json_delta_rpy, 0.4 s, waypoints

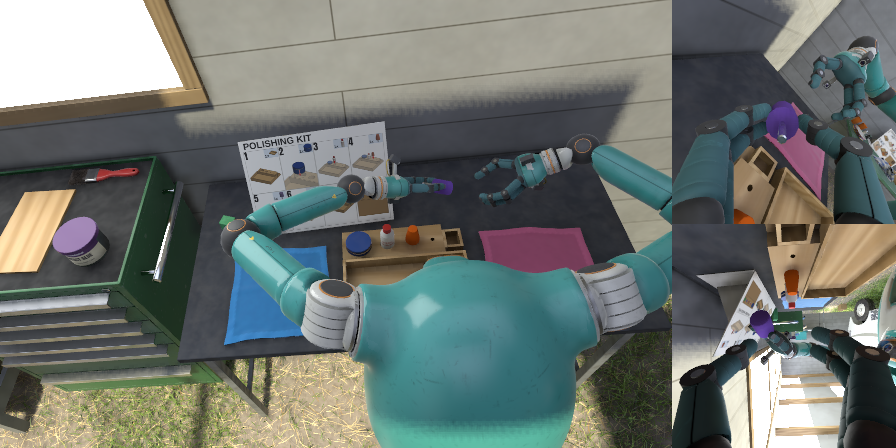R 423 -136 224, 0 90 -43, -100 0 1, 59, tips 0 -39 145, 12 38 146, -12 37 147. L 462 -22 198, 18 -94 -30, -70 -34 62, 28, tips 0 22 145, 12 -22 146, -12 -23 146. Base. Camera -321 149 1141, 59 8 -81, -2 -99 -12

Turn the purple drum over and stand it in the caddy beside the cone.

{"right": {"position": {"x": 3.0, "y": 47.2, "z": 8.1}, "rotation": {"roll": 16.4, "pitch": 0.1, "yaw": -0.3}, "thumb": {"thumb_x": 0.0, "thumb_y": -0.3, "thumb_z": 0.0}, "index": {"index_x": 0.0, "index_y": 0.4, "index_z": 0.0}, "middle": {"middle_x": 0.0, "middle_y": 0.4, "middle_z": 0.0}}, "left": {"position": {"x": -25.5, "y": 24.7, "z": 31.2}, "rotation": {"roll": -17.6, "pitch": -0.1, "yaw": -1.9}, "grip": 0.10, "thumb": {"thumb_x": 0.0, "thumb_y": -8.7, "thumb_z": -2.8}, "index": {"index_x": 0.0, "index_y": 6.9, "index_z": -2.0}, "middle": {"middle_x": 0.0, "middle_y": 7.4, "middle_z": -1.9}}}
